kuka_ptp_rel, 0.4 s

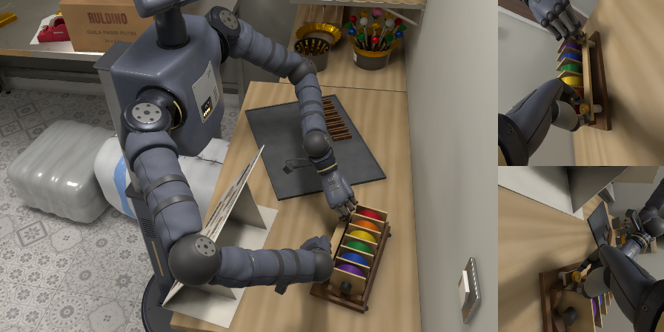R joints 75 52 -111 90 134 -43 -130, 477 -180 79, 35 27 -90, -61 79 0, 13, tips 16 25 125, 16 62 126, 6 44 74, -10 40 66, -21 39 60. L joints 46 31 -80 105 20 -52 7, 499 20 77, 40 17 -90, -39 92 0, 10, tips 15 -30 124, 15 -67 126, 6 -43 74, -10 -40 65, -21 -39 59. Torso joints 844. Base. Camera 569 -931 1170, -25 67 -69, 95 31 -4

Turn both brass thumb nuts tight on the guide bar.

R: PTP_REL {A1 3.82, A2 3.04, A3 -7.78, A4 9.21, A5 -4.60, A6 20.55, A7 19.04}
R: GRIP(0.0)
R: SET_thumb({thumb_x 1.2, thumb_y 13.7, thumb_z -4.9})
R: SET_index({index_x 2.1, index_y -14.6, index_z -5.0})
R: SET_middle({middle_x 0.0, middle_y -0.5, middle_z -4.3})
R: SET_ring({ring_x 0.0, ring_y 0.0, ring_z -4.8})
R: SET_little({little_x 0.8, little_y 1.0, little_z -4.9})
L: PTP_REL {A1 11.00, A2 4.18, A3 -10.49, A4 -3.67, A5 24.06, A6 17.41, A7 -25.15}
L: GRIP(0.0)
L: SET_thumb({thumb_x 2.0, thumb_y -18.9, thumb_z -7.4})
L: SET_index({index_x 2.5, index_y 17.9, index_z -7.0})
L: SET_middle({middle_x 0.1, middle_y -0.1, middle_z -4.8})
L: SET_ring({ring_x 0.1, ring_y 0.1, ring_z -3.7})
L: SET_little({little_x 0.8, little_y -0.9, little_z -3.8})
